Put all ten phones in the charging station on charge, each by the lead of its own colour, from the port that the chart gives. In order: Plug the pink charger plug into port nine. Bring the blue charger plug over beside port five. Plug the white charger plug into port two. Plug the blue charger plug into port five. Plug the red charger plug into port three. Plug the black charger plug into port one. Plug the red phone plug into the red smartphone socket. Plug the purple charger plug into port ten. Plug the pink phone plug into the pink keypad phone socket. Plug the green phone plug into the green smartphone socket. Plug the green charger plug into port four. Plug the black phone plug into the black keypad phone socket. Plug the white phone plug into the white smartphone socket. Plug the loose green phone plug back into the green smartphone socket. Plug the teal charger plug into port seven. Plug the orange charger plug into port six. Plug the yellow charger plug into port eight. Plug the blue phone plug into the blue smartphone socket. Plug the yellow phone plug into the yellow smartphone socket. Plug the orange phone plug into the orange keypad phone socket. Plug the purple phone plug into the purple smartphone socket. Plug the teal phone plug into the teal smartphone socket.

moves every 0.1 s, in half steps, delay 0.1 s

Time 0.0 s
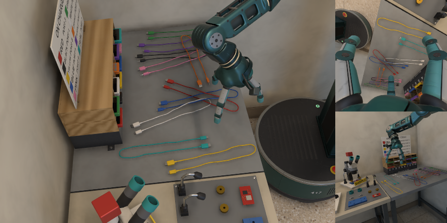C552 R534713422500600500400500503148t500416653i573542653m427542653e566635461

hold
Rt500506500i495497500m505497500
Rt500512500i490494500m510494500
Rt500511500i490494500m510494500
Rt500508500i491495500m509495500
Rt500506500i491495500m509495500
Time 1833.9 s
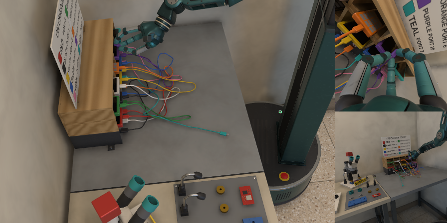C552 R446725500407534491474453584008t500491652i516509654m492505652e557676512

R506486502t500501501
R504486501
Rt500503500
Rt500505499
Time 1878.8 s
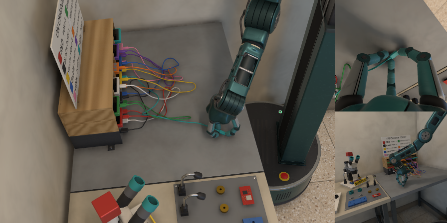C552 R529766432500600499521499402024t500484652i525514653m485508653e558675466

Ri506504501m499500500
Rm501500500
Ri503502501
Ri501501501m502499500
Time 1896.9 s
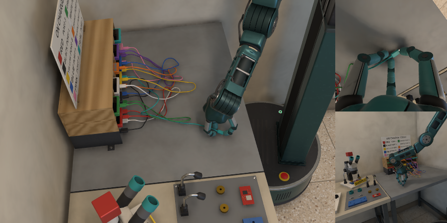C552 R527766432500600500519500402024t500484653i527516652m488507653e557680468

hold
hold
Ri499500501
hold
hold
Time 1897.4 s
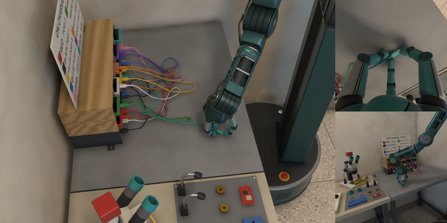C552 R527766432500600500519500402024t500484653i527516653m488507653e557680468

hold
Ri497498499
Ri496498498
Ri495497498
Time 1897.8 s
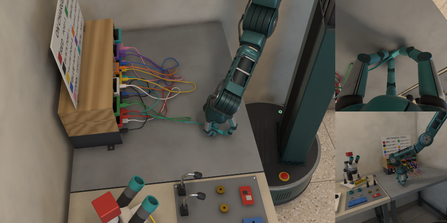C552 R527766433500600500519500402023t500484653i525514652m488507653e557680468

hold
Ri499499499
Ri502501501
Ri504503502
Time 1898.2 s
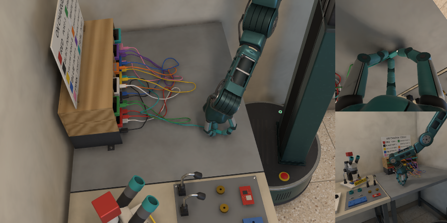C552 R527766433500600500519500402021t500484653i522513651m488507653e557680468

hold
Ri503502501
Ri501500500
Ri499500499
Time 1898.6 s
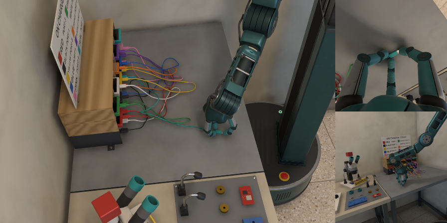C552 R527766433500600500519500402024t500484653i526515653m488507653e557680468

hold
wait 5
R500492500
R498480499
R487464496498500493500
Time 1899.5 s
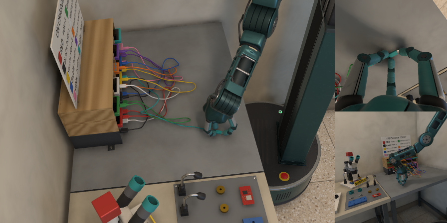C552 R527764432500600500519500402023t500484653i525515652m488507653e558681469

R476454491496500486500
R477466492495500488500
hold
R500498500501500498500
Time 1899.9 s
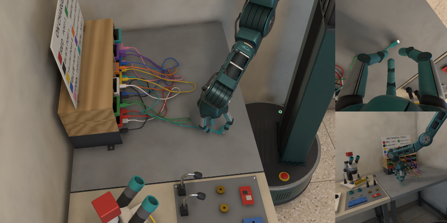C552 R523758431507600497519496402023t500484653i525515652m488507653e555680470

hold
Ri502501500
hold
hold
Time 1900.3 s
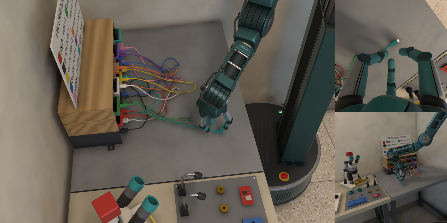C552 R523758431507600498519496402024t500484653i527515652m488507653e555680469

hold
hold
hold
hold
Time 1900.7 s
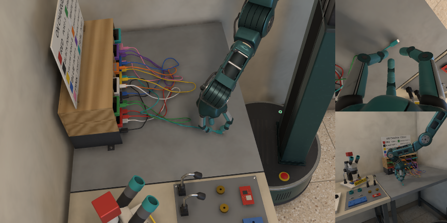C552 R523758431507600498519496402025t500484653i527516652m488507653e555680469

hold
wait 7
R505510504501498502500
R510522507503496503500
R514526510503496503500
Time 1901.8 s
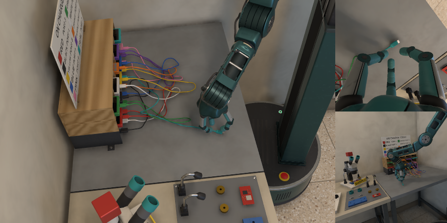C552 R524760432506600499520498402025t500484653i527516652m488507653e555680469

R512524510501496504500
R509522507502496507500
R504518501502498507500
R501512498501500504500
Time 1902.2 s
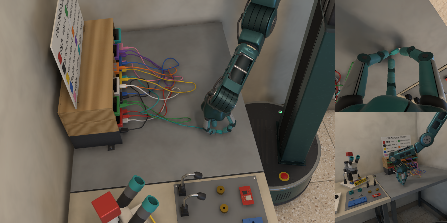C552 R526764433502600501523500403025t500484653i527516652m488507653e557681469

R500508500
R500506500
R500504500
R500504500
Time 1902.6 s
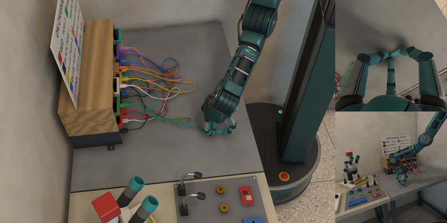C552 R526766433501600501522500403025t500484653i527516652m488507653e557680468

Ri500500501
Ri499500501
hold
Ri498499501
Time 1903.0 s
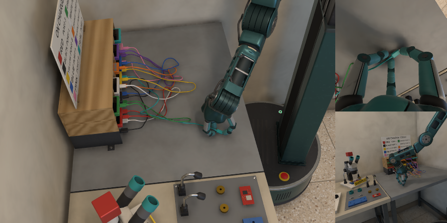C552 R526766433501600500522500403025t500484653i528516653m488507653e557680468

Ri497498500
Ri497498499
Rt500505501i498499499m505497499
Ri501500499m504498500
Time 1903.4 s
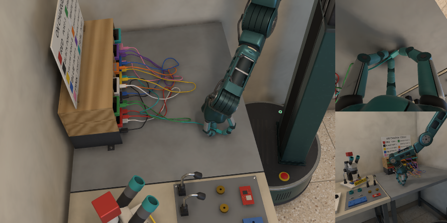C552 R526766433501600500522500403022t500485653i525514653m489507653e557680468

Rt500505500i503502499
Rt500507499m502499500
Rt500508498i501501500m502499499
R501502498500500500500t500509497m503498499
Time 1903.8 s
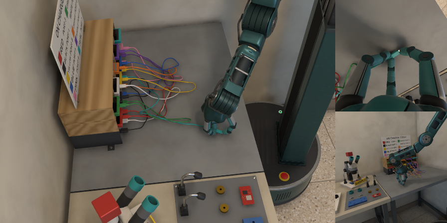C552 R526766433501600501522501403019t500490654i528516652m490506653e557680468

Rt500510495
Rt500510494
Rt500508494
Rt500507495i498499501m502499499
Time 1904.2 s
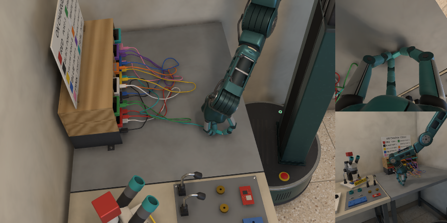C552 R526766433501600501522501402017t500492652i528516652m490506653e557680468

hold
hold
hold
hold
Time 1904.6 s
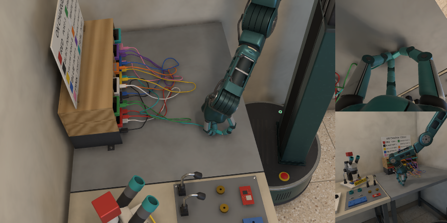C552 R526766433501600501522501403017t500492652i527516653m490506653e557680468

hold
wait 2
R500496500499500498500
R500488500498500493500
R498478501496500486500t500498502i500500499
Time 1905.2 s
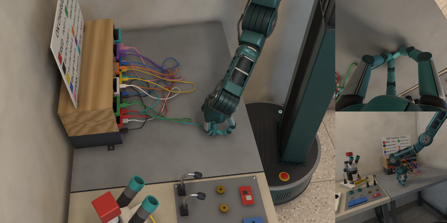C552 R526765433502600500522500402017t500493651i527515653m489506654e557681469

R496472501495500482500
R496480501496500486500t500497503m503498499
R498492499t500497502
Rt500499500
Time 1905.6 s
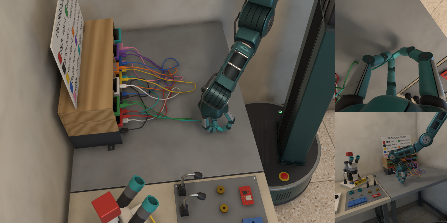C552 R525761433512599497522494403017t500490654i527515652m491505653e555681471

Rt500501499
Rt500502498
Rt500502499
hold
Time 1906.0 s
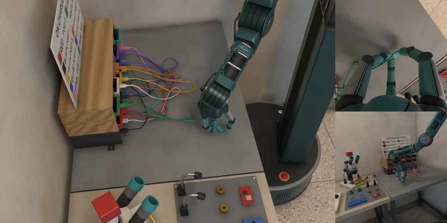C552 R526761433512599497522495403017t500491653i527516652m491505653e555681471

hold
hold
hold
Ri496498501
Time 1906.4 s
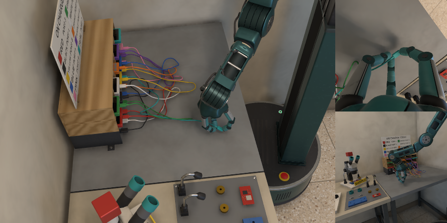C552 R526761433512599497522495403017t500491653i527516652m491505653e555681471

hold
hold
Ri496498501
Ri496498501
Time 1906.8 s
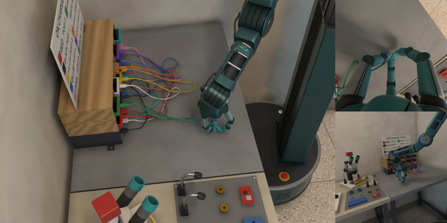C552 R526761433512599497522495403014t500491653i524514653m491505653e555681471

Ri496497500
Ri494497499
Rt500501499i494496498
Rm502499500
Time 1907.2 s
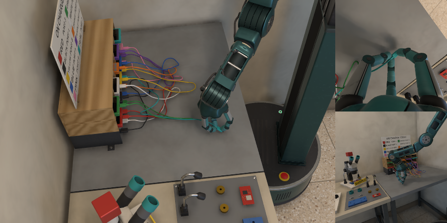C552 R526761433512599497522495403012t500491653i520512654m491505653e555681471

Rt500502498m502499499
hold
Rt500502499m502499499
Rt500502500
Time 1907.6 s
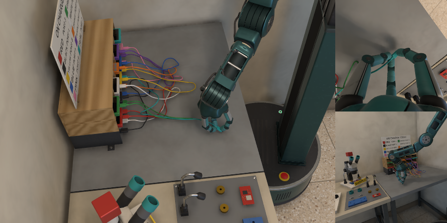C552 R526761433512599497522495403011t500492652i520512654m492505653e555681471

hold
hold
hold
hold
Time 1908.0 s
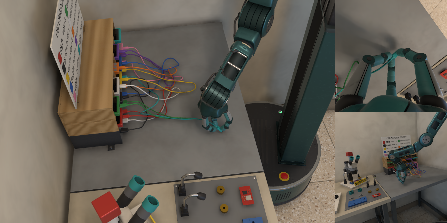C552 R526761433512599497522495403011t500492652i520512654m492505653e555681471

hold
R500496500
R500484500e498482499
R500468500e498464499
R500452500e500456500
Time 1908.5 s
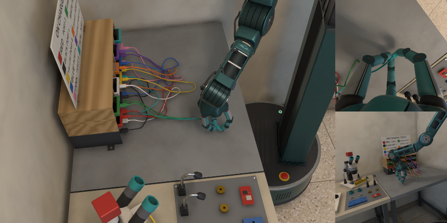C552 R526757433512599497522494403011t500492652i520512654m492505653e555677471

R499448502e501458502
R499448502e501458502
R500456500e498456499
R500472500e497456495
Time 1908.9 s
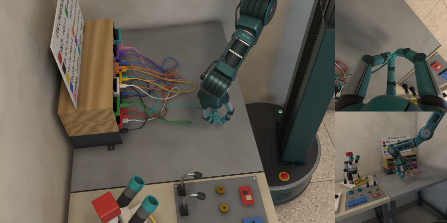C552 R526747433512599497522495403011t500492652i520512654m492505653e555668471

hold
hold
hold
R500498500
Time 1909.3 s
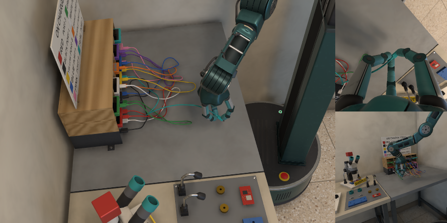C552 R526746433512599497522495403011t500492652i520512654m492505653e555665471

hold
R502494494499504496500
R504484472494514486500
R505474454488528478500
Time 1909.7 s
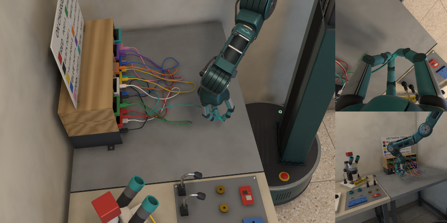C552 R526744431516598495517492402011t500492652i520512654m492505653e553664469

R503472451485540471500
R502476463482548468500
R497480481478552469500
R497482495475554472500
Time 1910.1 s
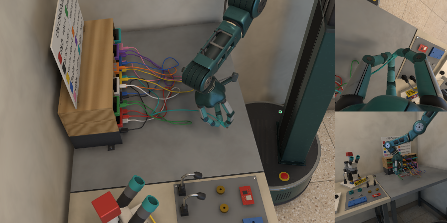C552 R527739422532591474481479404011t500492652i520512654m492505653e545660468

R496486505475556476500
R498488508475556478500
R498488506474556482500
R497488503475558487500
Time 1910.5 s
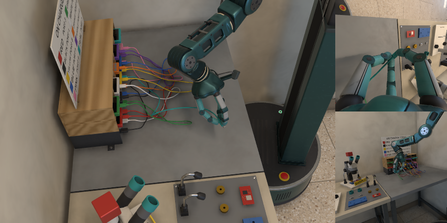C552 R526736422528579445441469425011t500492652i520512654m492505653e548668482

R497488503476560491500
R496486507478560496500
R493484517480560498500
R488482528484562500500
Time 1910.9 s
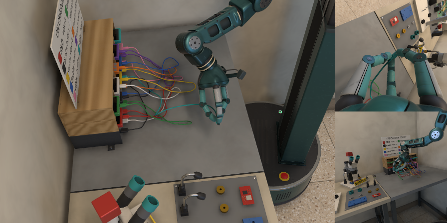C552 R524732424498567426413463469011t500492652i520512654m492505653e561676497

R484480543485564502500
R478478556487562503500
R473480567489560503500
R467482574490558506500
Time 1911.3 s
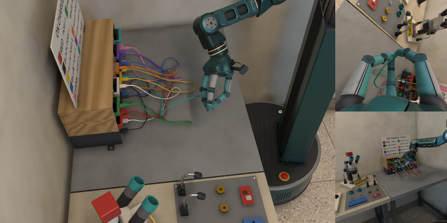C552 R518727436463560429409460513011t500492652i520512654m492505653e578679510

R466484578492550506500
R465484580495542505500
R465488580495534503500
R465492581497530503500
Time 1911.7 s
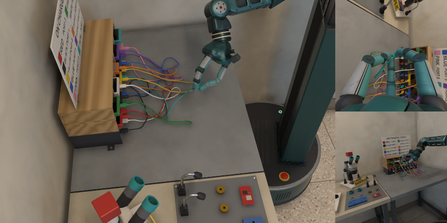C552 R511724452444557439417459538011t500492652i520512654m492505653e590678514

R466494582499528504500
R473494573499522504500
R486498544499512502500
hold
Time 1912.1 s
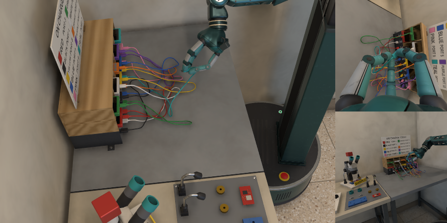C552 R505723466434555448425458551011t500492652i520512654m492505653e595677511

hold
hold
hold
hold
hold
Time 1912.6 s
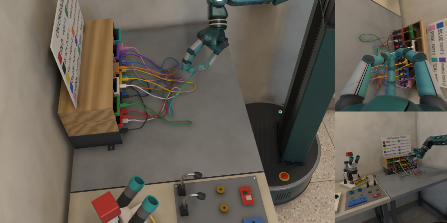C552 R505723466434555448425458551011t500492652i520512654m492505653e595677511

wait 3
R486498534499510502500
R472498569499518504500
R468498584497520503500
R469500587497520503500
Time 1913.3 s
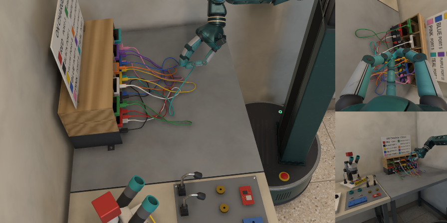C552 R500723478429553454431458558011t500492652i520512654m492505653e594677508

R471502587498522506500
R472502586498522506500
R470500583498522506500
R466500584498524508500
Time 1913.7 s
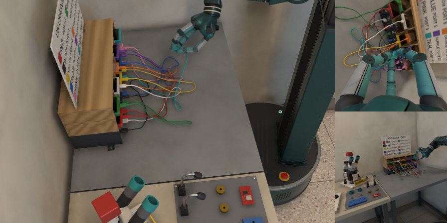C552 R495723494421550463441457568011t500492652i520512654m492505653e590678505

R460502582498524508500
R455504577498524508500
R449508571498524508500
R442512567500524508500
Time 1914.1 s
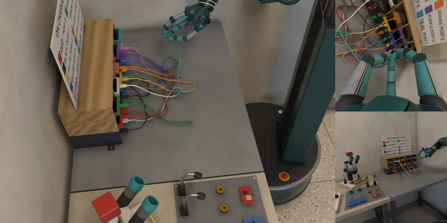C552 R486723511413544476456455578011t500492652i520512654m492505653e583678507

R431514553500522506500
R423516537499518504500
R418514518499514502500
R419512506500510500500
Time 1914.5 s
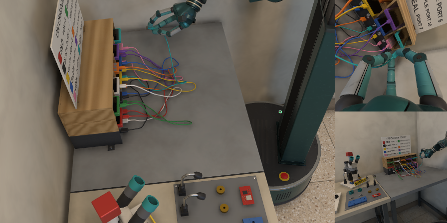C552 R471727522409540488469454583011t500492652i520512654m492505653e572678513

R428508498
R437502497
R449500496
R462498495
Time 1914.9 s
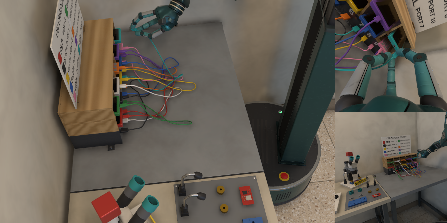C552 R454728522409540491472454584011t500492652i520512654m492505653e560676518

R478500496
hold
hold
hold
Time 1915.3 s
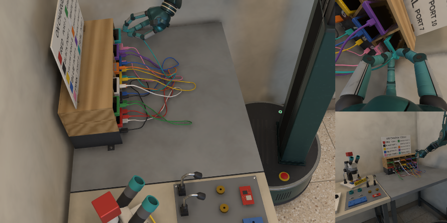C552 R451728521409540491472454584011t500492652i520512654m492505653e557675518

hold
hold
hold
hold
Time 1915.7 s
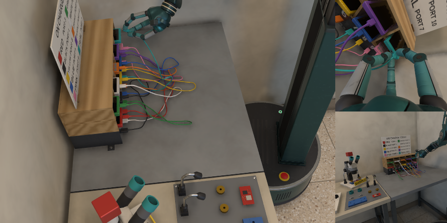C552 R452728521409540491472454584011t500492652i520512654m492505653e557675518

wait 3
R490498499501500498500
R477498500
R471498498
R471500498
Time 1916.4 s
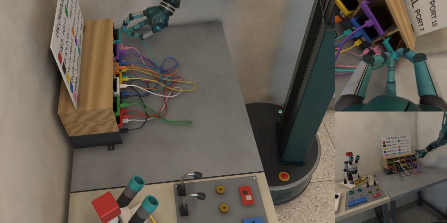C552 R449728521409541491471454584011t500492652i520512654m492505653e554674519

R473498499
R478496498
R488490499
R498486499
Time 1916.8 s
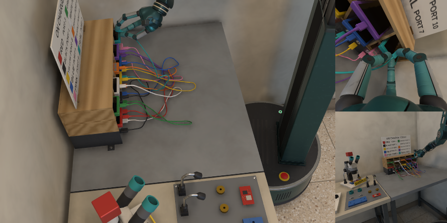C552 R443727521409541491471454584011t500492652i520512654m492505653e549673520

R504486499
R506486502
R506486502
R506488500t500499500
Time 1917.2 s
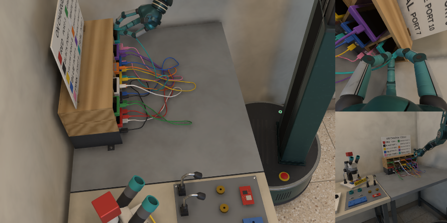C552 R444724521409541491471454584007t500493652i517510653m492505653e551673520

R504488501
R502488501
R502492501
R500494500
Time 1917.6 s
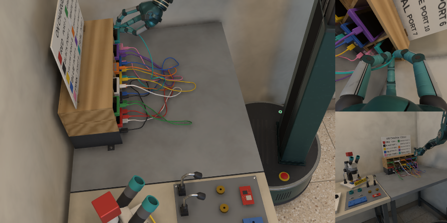C552 R445722521409541491471454584007t500491652i516509653m492505653e553674519

hold
hold
hold
hold
hold
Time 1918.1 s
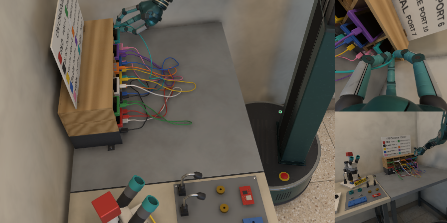C552 R445721521409541491471454584007t500491652i516509653m492505653e553674519

hold
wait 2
Ri496498500
hold
hold
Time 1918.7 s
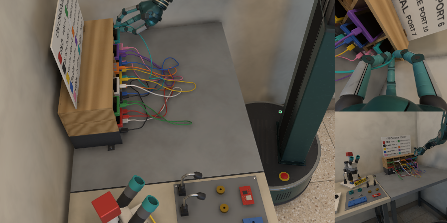C552 R445721521409541491471454584006t500491652i514508653m492505653e553674519

Ri496498500
hold
Ri496498500m502499499
hold
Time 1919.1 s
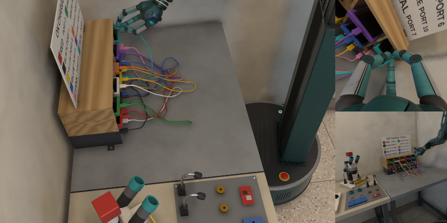C552 R445721521409541491471454584005t500491652i512507654m492505653e553674519

Ri496498500
Ri495497499
hold
hold
